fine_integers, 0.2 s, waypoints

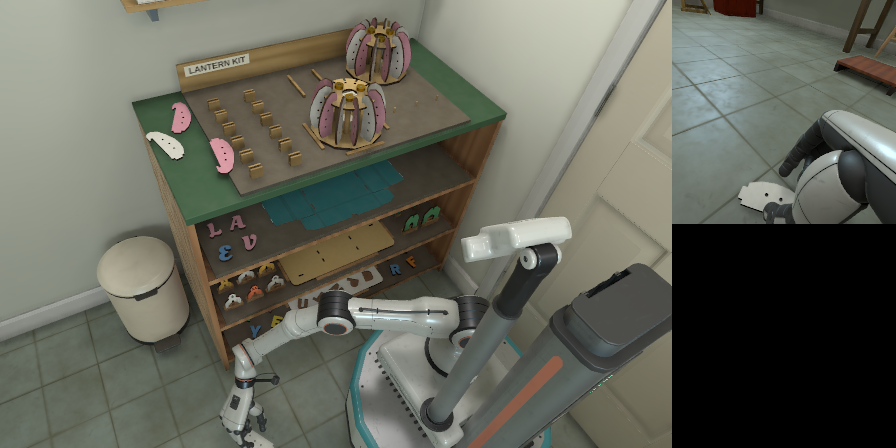R 235 576 58, -36 -19 -91, -46 89 0, 23, tips 21 35 177, 21 97 178, 9 62 105, -14 57 94, -30 55 85. Base. Camera -261 678 1699, 54 -37 -75, -49 -87 7
23519,57585,5789,6496,-26489,1441,2273,2085,3527,17670,2136,9690,17783,922,6169,10546,-1413,5709,9393,-3042,5547,8459,0,0,0

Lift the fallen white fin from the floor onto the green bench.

23591,57667,5345,6465,-26489,1443,2218,2098,3589,17623,2078,9705,17815,912,6159,10547,-1421,5711,9403,-2985,5550,8429,4,1,0
